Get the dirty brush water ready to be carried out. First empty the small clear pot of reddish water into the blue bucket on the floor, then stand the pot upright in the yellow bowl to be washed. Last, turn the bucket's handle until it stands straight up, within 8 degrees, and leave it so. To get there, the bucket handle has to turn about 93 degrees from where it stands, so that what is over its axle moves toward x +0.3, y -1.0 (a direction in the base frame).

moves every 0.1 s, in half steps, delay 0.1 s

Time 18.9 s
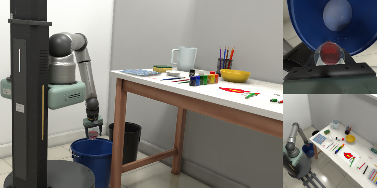C512 R439666702504595532410517459070e412524695

R506488502529514507500
R506488502529514507500
R506488500527514506500
R506488502528512504500
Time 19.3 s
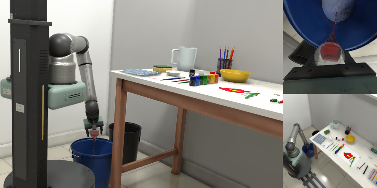C512 R441663703503585553405519475070e417529695

R504488499529514502500
R505488497530514503497
R507488498530514503500
R507488496530514503500
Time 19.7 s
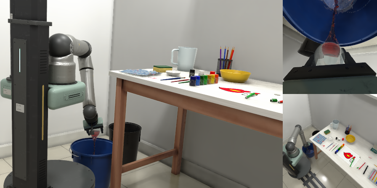C512 R442660702508571570403521490070e421537694

R506488495531514501500
R506488495532516499500
R506488495530514499497
R504488493528514498500
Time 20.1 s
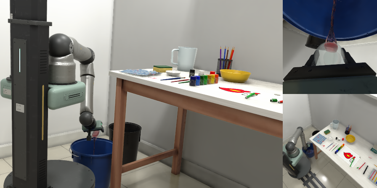C512 R443657702517553583402521506070e426546692

R504490493526512497500
R504494495520510498500
R501496496513506500500
R501496498508502500500
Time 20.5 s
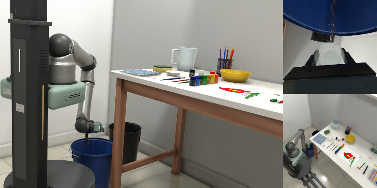C512 R444656700525538589404521518070e428553689

R501498498504502499500
hold
hold
R500500500500500500497
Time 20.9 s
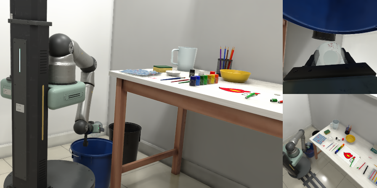C512 R444655700526536590404520520070e428554689

hold
hold
R499502502498498501500
R499502504491494502500
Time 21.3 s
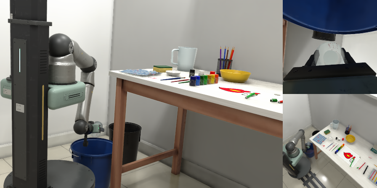C512 R444655700526536590404520519070e428554689

R498502506483492501500
R496502505479490502500e481460515
R494498506472486502500
R494494506468484501500
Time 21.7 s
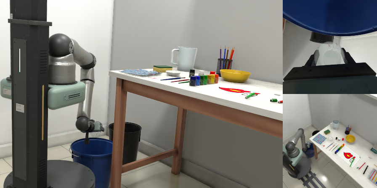C512 R444656701519548586403521510070e424545692

R495488509466482500500
R497480511468480501500
R497470516471478500500
R498462520472476496500
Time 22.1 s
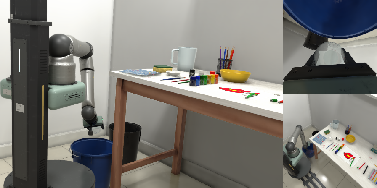C512 R443653703509566575402521493069e421533694

R499456525475474494500
R502456528475472494500
R503456530475472494500
R504456535477472493500
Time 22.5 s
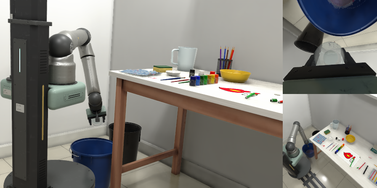C512 R443643709496581559408520466069e416509694

R506456535478472491500e488430486
R506458535478472491500
R505456533478472489500
R506454529479472487500
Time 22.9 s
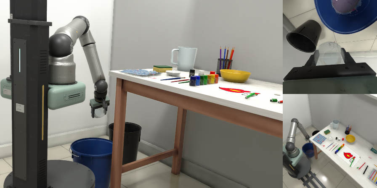C512 R444633716491590542419518444069e416494690

R504452528479472485500
R505450526479472485500e503448478
R503448524480470483500e481458482
R504446522482470484500e452472487
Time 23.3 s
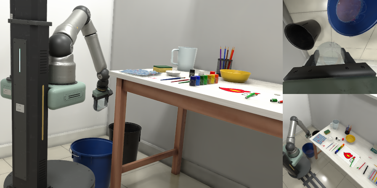C512 R445622723494596526435516426070e415483685

R502446520482472482500
R501446517483472480500
R501444517485472481500
R504442516485472479500
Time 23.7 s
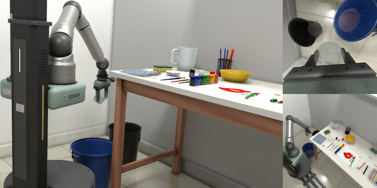C512 R446610727504599513456514411069e399480683

R502442515488472478500
R500442515488472478500
R500442515488472478500
R498442512490472476500
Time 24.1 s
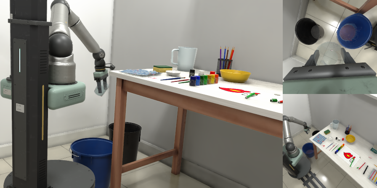C512 R446597731519598506478510403069e384480679

R499440510492472477500
R499438510494472477500
R499438510495472475500
R499440510495472475500
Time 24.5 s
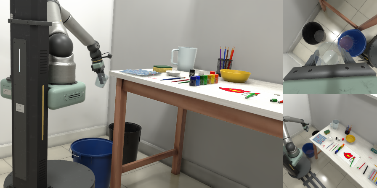C512 R446583733534594507501507400069e373477673

R499440510497472474500e445502469
R499438510499472475500e439508467
R496436513501470477500e447506467
R499434518502470480500e459500469
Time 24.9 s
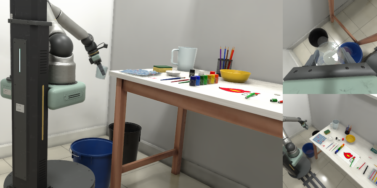C512 R445569735549586515524503403069e362478666

R497434524501468484500e476486470
R495432530502466488500e498468472
R495430536502466492500e514456475
R494430540501464496500e527450479
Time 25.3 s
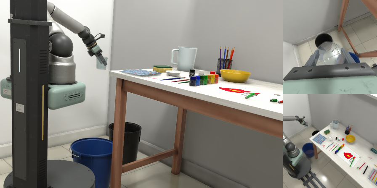C512 R445554741553580529548500412069e360471660

R495430544500462500500
R494432548500464500500
R493432550500464500500
R495432551500466500500e548464494
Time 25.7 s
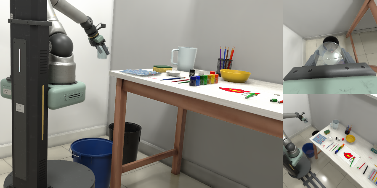C512 R443539751544579542570499429069e371460656

R498434548502474501500e535480500
R495444544502480501500
R496458532500488500500
R498474520500494500500
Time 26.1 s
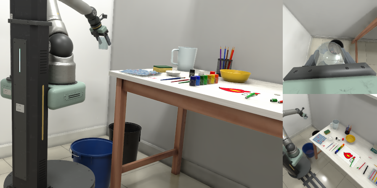C512 R442525761535579550582500443069e377457657

R497488510
R501496502
hold
hold
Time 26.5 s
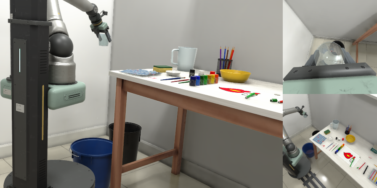C512 R442523763534579551583500445069e378457657

hold
hold
B499497497
B497491489
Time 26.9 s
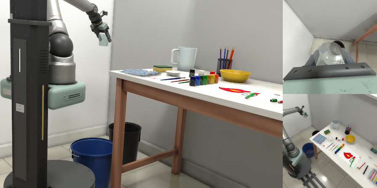C512 R442523763534579551583500444069e378457657

B494483478
B492473466
B490464455
B488456445
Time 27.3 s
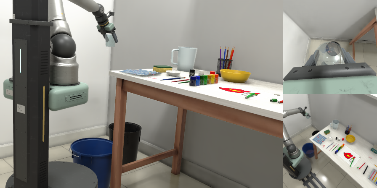C512 R463523753538579548578500438069e393457651

B488449438
B490443432
B492439428
B495436425
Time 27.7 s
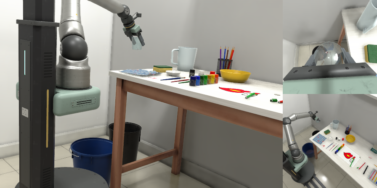C512 R512523723547579539565500424069e425457636

B499435424
B503436425
B507440429
B509445434
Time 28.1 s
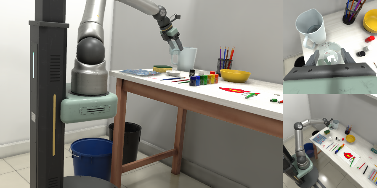C512 R566523679554579528545500411069e462457616

B510452441
B511460449
B510468459
B508477470
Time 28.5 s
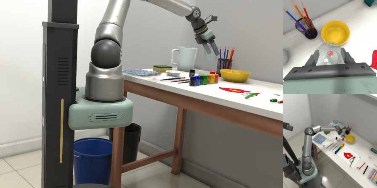C512 R602523643558579518529500404069e487456600

B506486481
hold
hold
hold
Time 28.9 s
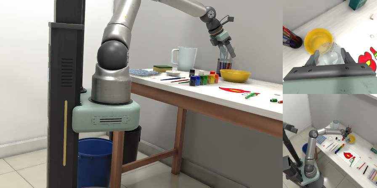C512 R611523632559579515525500403069e492457596

hold
hold
hold
R510502511
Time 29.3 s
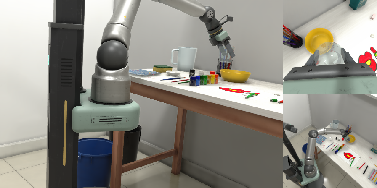C512 R610523632559579515525500403069e492457596

R522506523
R539512537
R552514549
R553522552
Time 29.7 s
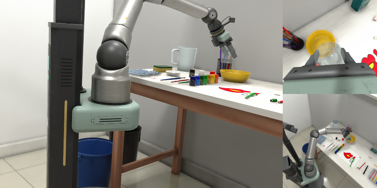C512 R617525638559579515525500403069e499464602

R547526549
R541530540
R533534533
R524536524
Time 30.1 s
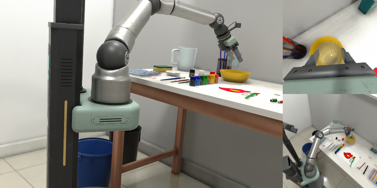C512 R627531648559579514524499403069e510475606

R517536517
R509534509
R504532505
R504528503
